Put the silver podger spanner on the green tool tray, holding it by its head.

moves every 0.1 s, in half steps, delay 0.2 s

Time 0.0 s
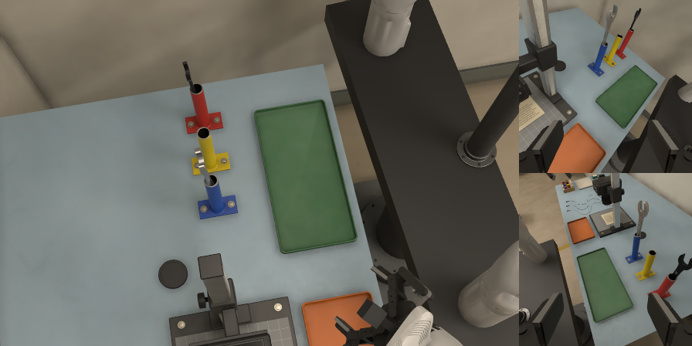C568 R510728432492559420402511518085e587659471 L530740299452562562560471575085e606657310

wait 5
L477492517497496497500
L452486537496492494500
L436482555494490493500
L429482559491488495500
L427484569491486496500e532502527
L430486572493484497500
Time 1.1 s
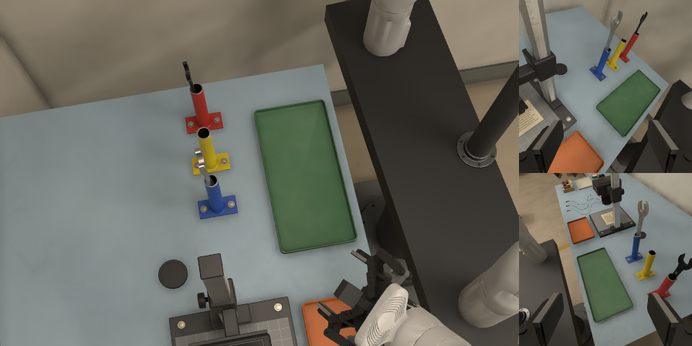C568 R510728432492559420402511518085e587659471 L519738308452566558554471579085e610657316

L434490573492482499500
L438494573492482499500
L444498569493482502500
L449502568494480504500
L457504563493480506500
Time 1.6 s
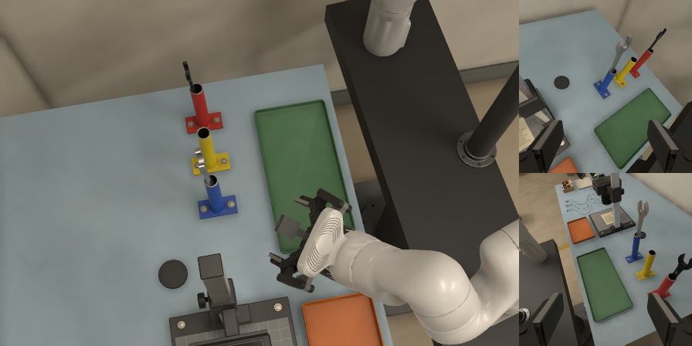C568 R510728432492559420402511518085e587659471 L503736326448571547543475587085e614657318

L464506555493480506500e510502512
L470506546493482506500e507502511
L474506540496484505500e502500507
L480506531496484505500
L484506526496486505500
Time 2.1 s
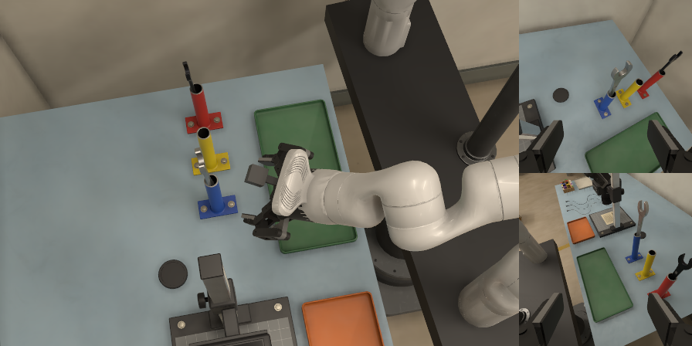C568 R510728432492559420402511518085e587659471 L491737342439572533528481594085e616658319

L485504522496488505500e496500509
L487504518497490503500e496500511
L489504517497490503500
L490506515497490503500
L490504515499490504500
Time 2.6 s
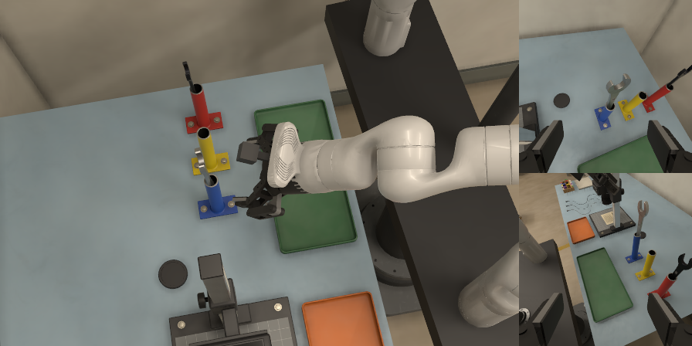C568 R510728432492559420402511518085e587659471 L487739349433571523517484597085e614657320

L491502514499490504500
L492504514497492503500e499504532
L490504515496490505500e500506545
L483508522493482506500
L478516530492474505500
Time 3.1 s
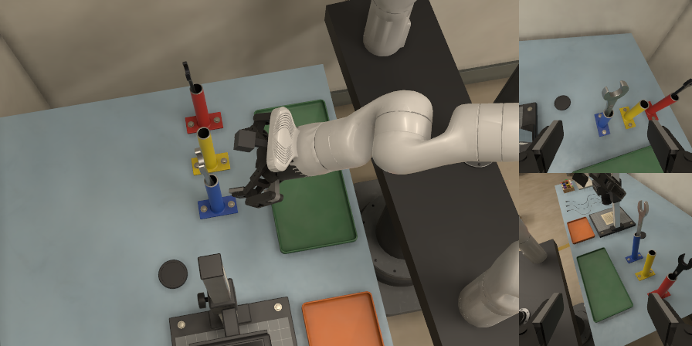C568 R510728432492559420402511518085e587659471 L484741353429569515508487599085e613658327

L477520532489470507500
L478518524488468508500
L483514522489474507500
L486512514492480503500e495556588
L492506505497488503500e495530543
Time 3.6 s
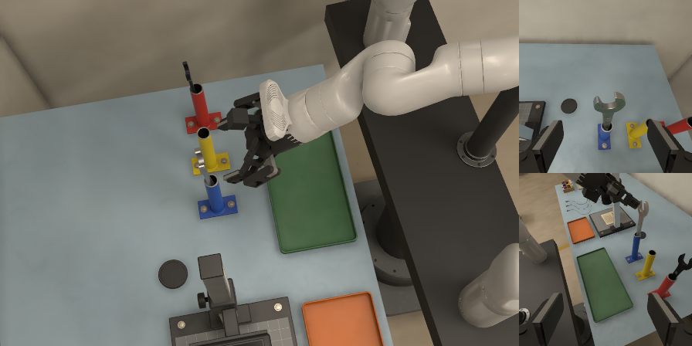C568 R510728432492559420402511518085e587659471 L478745361424564489483496598085e614674369

Le500510513
hold
hold
L486514497500500500481e481494495
L471526491
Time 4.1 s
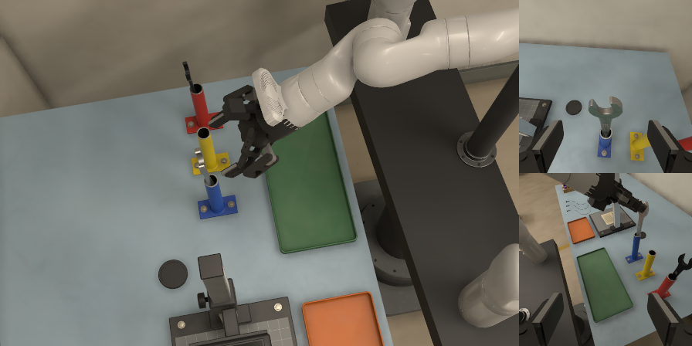C568 R510728432492559420402511518085e587659471 L477746362424563482475498597085e614678375

L467526490
L476522495500502500500
L482516496
L491510496500502500460
L494504500500502500460
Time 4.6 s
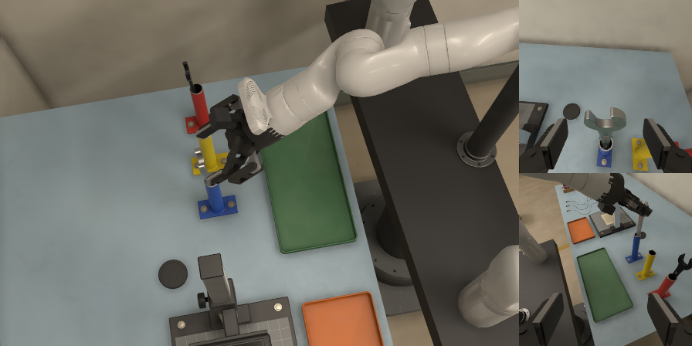C568 R510728432492559420402511518085e587659471 L470752360424563482476498597066e605678375

L498502499500500500460
L499500497500500500460
L501500498500500500490
L501500498500500500490
L500500500500500500490
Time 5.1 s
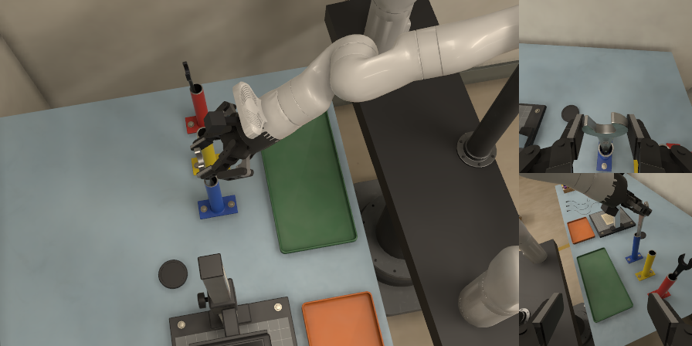C568 R510728432492559420402511518085e587659471 L469753360424563483476498597046e604678375

hold
hold
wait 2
L500484500
L500462500
L497434501
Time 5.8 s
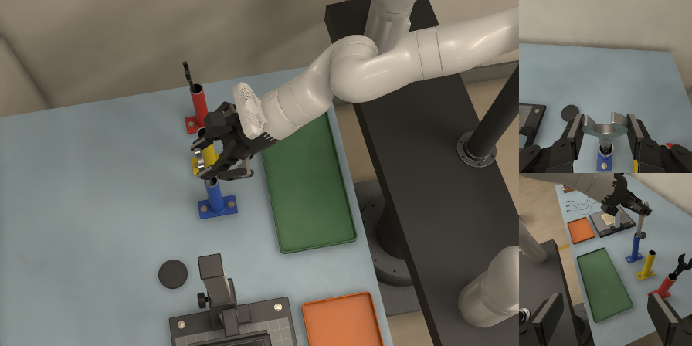C568 R510728432492559420402511518085e587659471 L469752360424563482476499597046e605678375

L499420502500502500500
L500406500500510500500
L498398499502520501500
L498396499502528501500
L499400502501532503500
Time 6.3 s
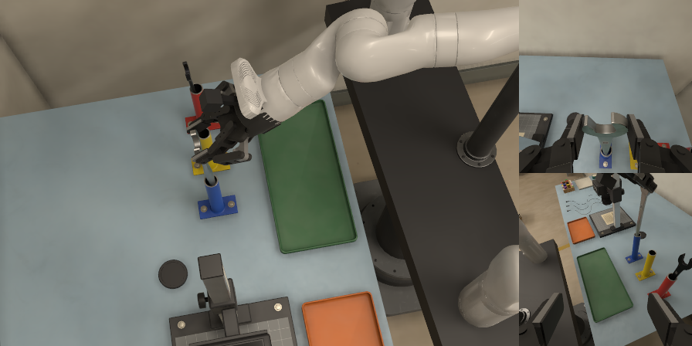C568 R510728432492559420402511518085e587659471 L469733360424563486482499598046e608673367

L501416503501534503500
L504438506502536501500
L514458514502536501500
L526472523502536501500
L538486536500538500500
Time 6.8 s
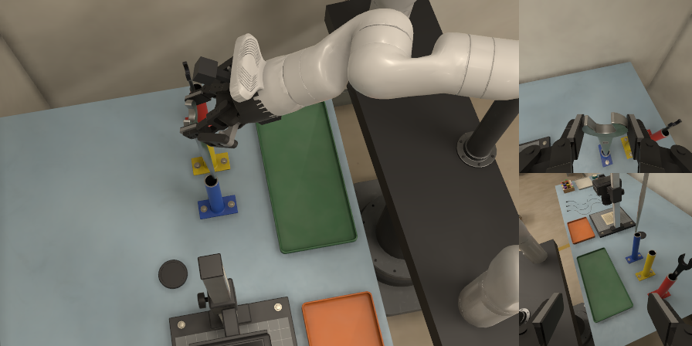C568 R510728432492559420402511518085e587659471 L471710361424563514517499599046e608659332

L546496543500536500500
L558508552502536501500
L564518556503536503500e497500401
L570530558503534503500e495506411
L573536562504534506500e492508418
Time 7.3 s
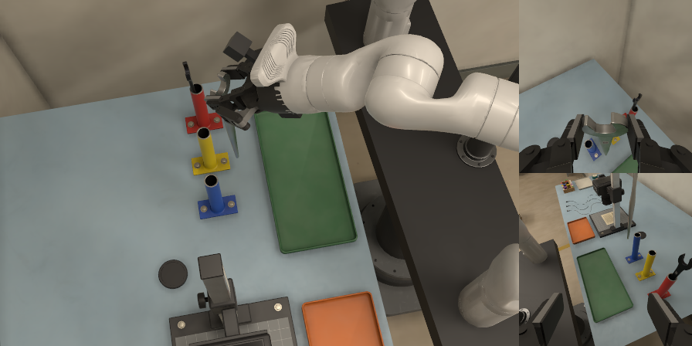C568 R510728432492559420402511518085e587659471 L484710373432562540550499587046e608657306

L571544561508534507500
L570548558510534508500
L564552552510532508500
L562556551512530509500
L553556546512528509500
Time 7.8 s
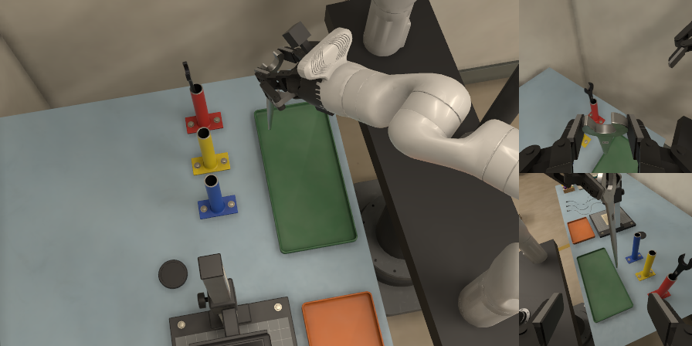C568 R510728432492559420402511518085e587659471 L502721389443555561573499568046e605659289

L547556539510530508500
L539560532511530506500
L536564529511530506500
L528558521507530503500
L518548513504528501500
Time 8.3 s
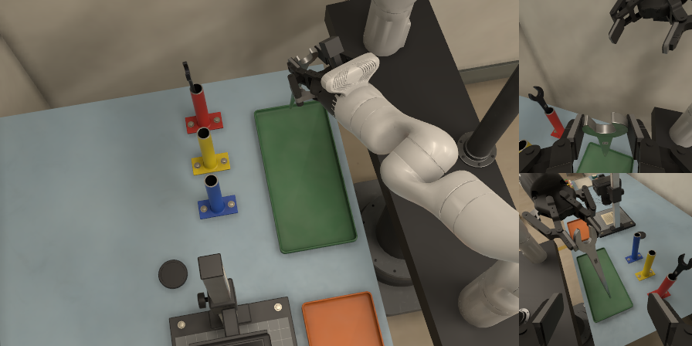C568 R510728432492559420402511519085e587659471 L516738400459543581589500545046e581667273

L509538505504522501500
L505526504502516501500
L502514501
hold
hold
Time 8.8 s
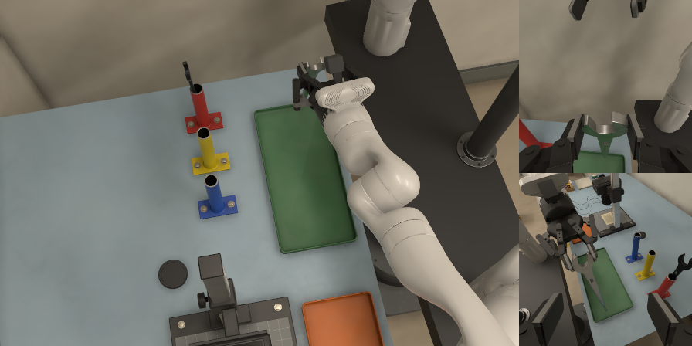C568 R510728432492559420402511518085e587659471 L520749403477539589597500525046e554685262

hold
hold
L498510499502500501500
L499522497504500501500
L504528489
L507526477501502498500
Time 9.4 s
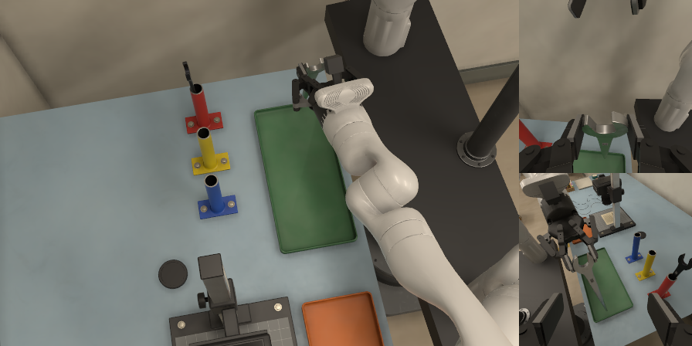C568 R510728432492559420402511518085e587659471 L519751403476539589597500526046e551687262

L508524456496504499500
L509524435494506498500
L512536417490508498500
L511544408488508498500
L511554408488508498500
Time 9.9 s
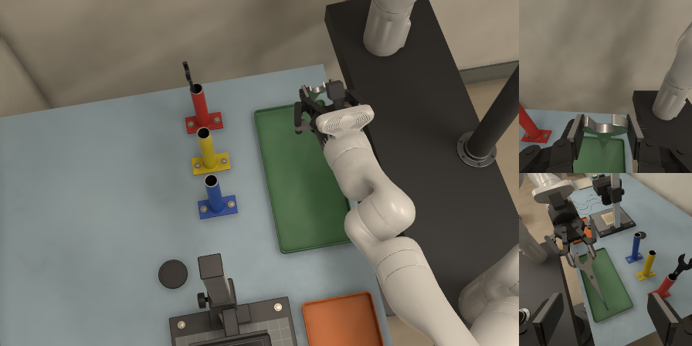C568 R510728432492559420402511518085e587659471 L521757393479540589597500523046e552694251

L508562411488508498500
L503572418488508498500
L500578425486508497500
L499586434486508497500
L497590439488506498500
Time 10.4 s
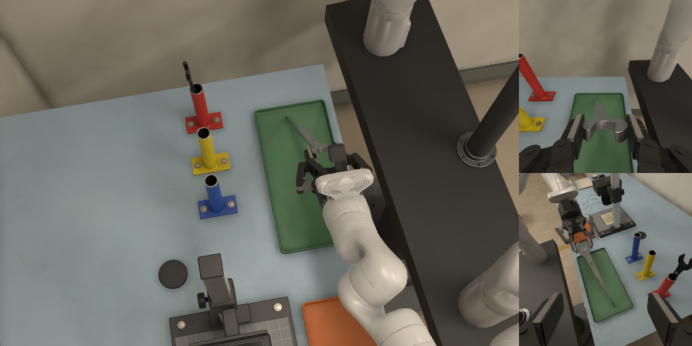C568 R510728432492559419402511518085e587659471 L523772369486548586599501516045e562712229

L496596449488506498500
L496598460488504498500
L495588473490502498500
L499576480492502499500
L500558489
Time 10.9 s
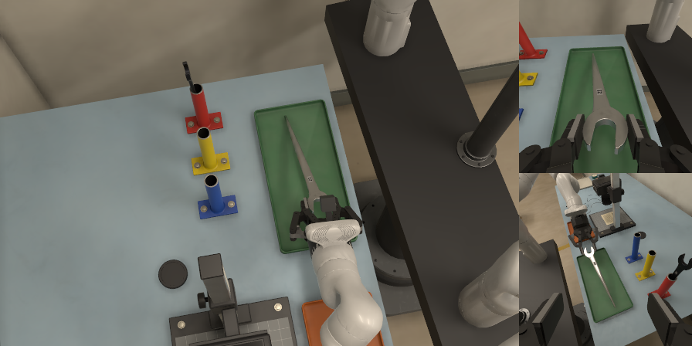C568 R510728432492559420402511518085e587659471 L522798354492556582600500510045e562729221

L500540494496502499500
L500526496
L499516497496500499500
hold
hold
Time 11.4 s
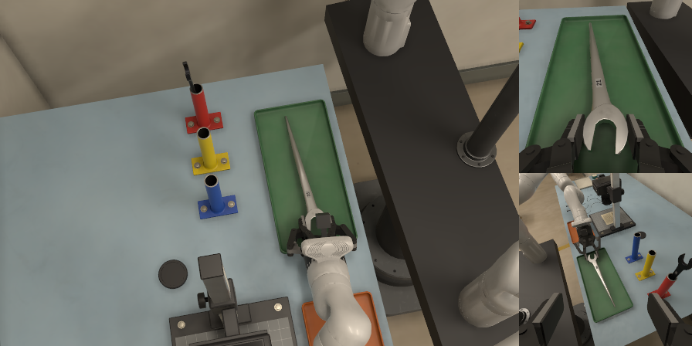C568 R510728432492559420402511518085e587659471 L521812351494559580600500508045e558736221

hold
L500500500500500500513
hold
hold
hold
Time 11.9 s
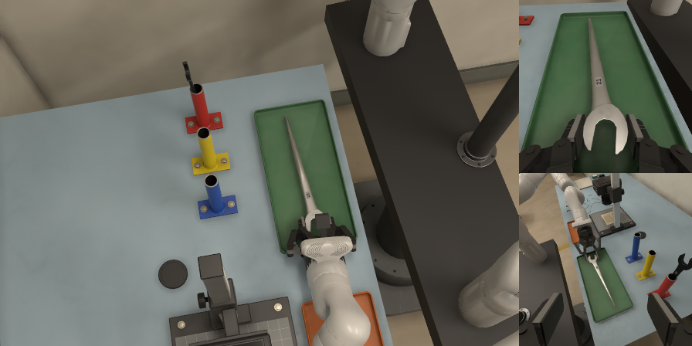C568 R510728432492559420402511518085e587659471 L521813351494560580600500508045e558736221

hold
hold
L500486500500500500527
L499460497
L500434489
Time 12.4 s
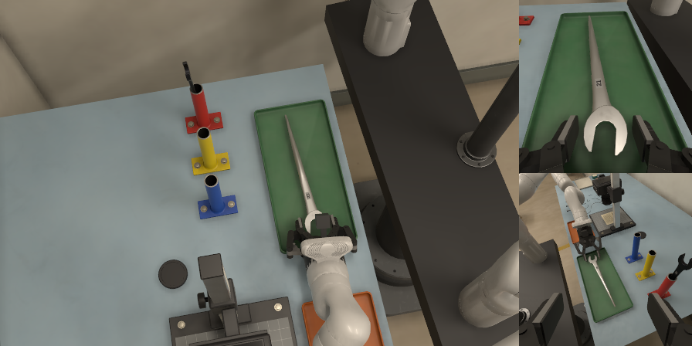C568 R510728432492559420402511518085e587659471 L521813351494560580600500508058e558736222

L502412484
L503412482500500500500
L503426482
L500452487
L500478496
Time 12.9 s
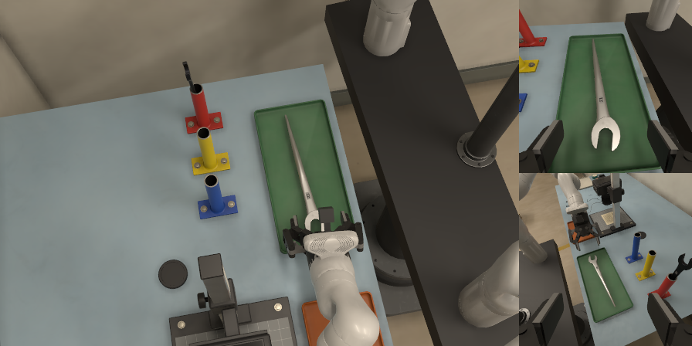C568 R510728432492559420402511518085e587659471 L522793347493561579600500509085e570723220

hold
hold
hold
hold
hold
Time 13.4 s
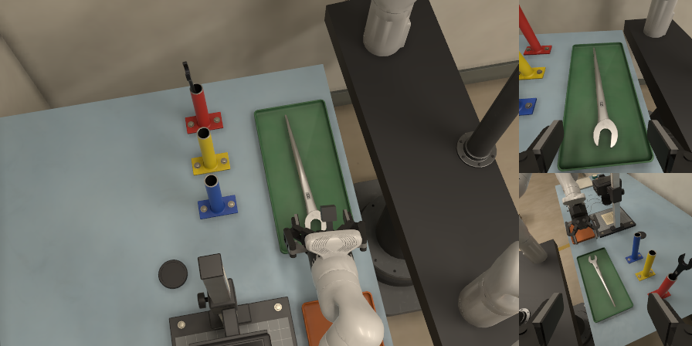C568 R510728432492559420402511518085e587659471 L522788346493560580600500508085e571723220

hold
hold
hold
hold
hold
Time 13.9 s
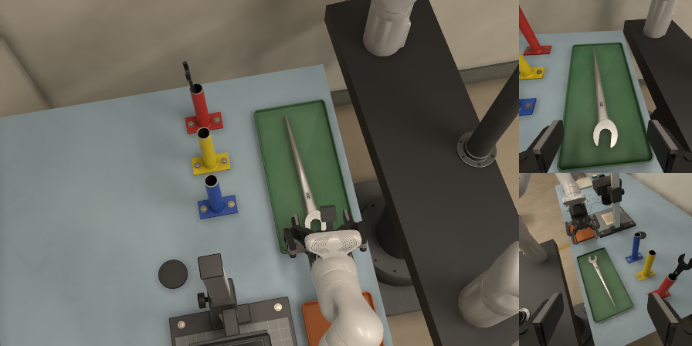C568 R510728432492559420402511518085e587659471 L522788346494560580600500508085e571723220

hold
hold
hold
hold
hold
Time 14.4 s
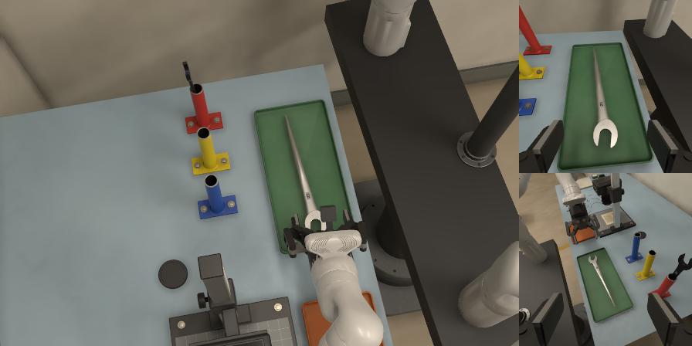C568 R510728432492559420402511518085e587659471 L522788346494560580600500508085e571723220

done
